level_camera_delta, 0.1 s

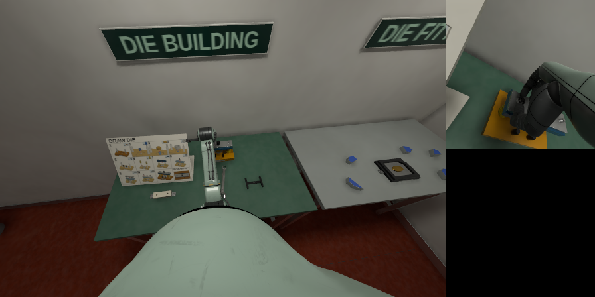R -95 732 597, -1 100 1, 3 0 100, 8, tips 24 37 128, 24 74 130, 8 53 86, -14 50 77. Base. Head -6 52. Camera 846, 0 79 61, 100 0 0

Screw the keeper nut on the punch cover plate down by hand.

R500500500500500500499t491501500i508499500m500500500r500500499
